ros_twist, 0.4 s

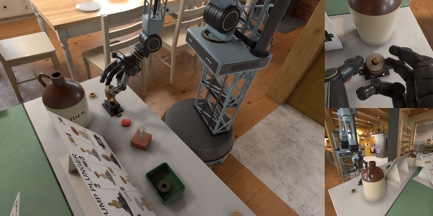R 644 93 143, 70 6 -71, 8 -100 -1, 48, tips 0 -47 176, 30 30 178, 0 24 178, -30 -25 119. Camera 710 849 767, -29 -63 -72, -94 34 7

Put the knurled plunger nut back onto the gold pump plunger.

twist: {linear: {x: 0.079, y: -0.033, z: 0.069}, angular: {x: -0.03, y: 0.34, z: 0.06}}
gripper: {position: 0.048}
thumb: {thumb_x: 0.000, thumb_y: 0.000, thumb_z: 0.000}
index: {index_x: 0.000, index_y: 0.000, index_z: 0.000}
middle: {middle_x: 0.000, middle_y: 0.000, middle_z: 0.000}
ring: {ring_x: 0.000, ring_y: 0.000, ring_z: 0.000}
